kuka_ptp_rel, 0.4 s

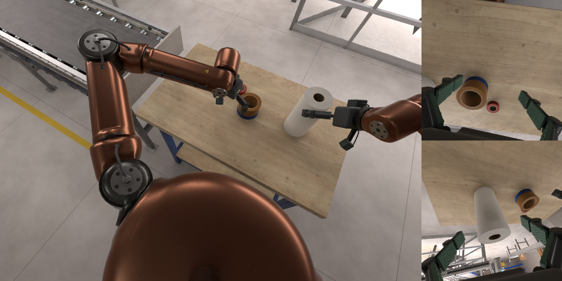R joints 90 72 -75 108 -93 54 -148, 618 -130 238, 51 33 -79, -48 88 6, 138. L joints 84 71 -79 126 83 -75 66, 559 217 128, 18 -3 -98, 15 99 0, 138. Torso joints 405. Camera 78 31 824, 37 22 -90, 50 -86 0

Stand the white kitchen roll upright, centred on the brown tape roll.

R: PTP_REL {A1 -6.44, A2 3.52, A3 0.08, A4 1.72, A5 -3.62, A6 -12.96, A7 -7.62}
L: PTP_REL {A1 -0.07, A2 13.14, A3 0.63, A4 11.67, A5 2.40, A6 1.51, A7 -1.12}
SET_torso({t1 -4.5})
